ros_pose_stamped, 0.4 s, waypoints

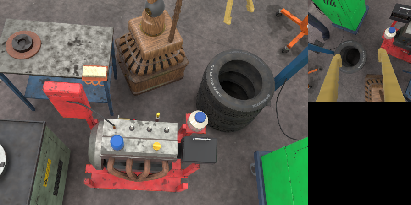R -209 547 552, -15 43 -89, 99 12 -11, 134. Camera 698 1239 1678, -22 -32 -92, -91 40 8
pose: {position: {x: -0.2085, y: 0.5472, z: 0.5520}, orientation: {x: -0.653, y: -0.720, z: -0.114, w: 0.206}}
gripper: {position: 0.1344}

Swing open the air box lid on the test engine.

pose: {position: {x: -0.0932, y: 0.6128, z: 0.5874}, orientation: {x: -0.698, y: -0.675, z: -0.169, w: 0.167}}
gripper: {position: 0.1188}
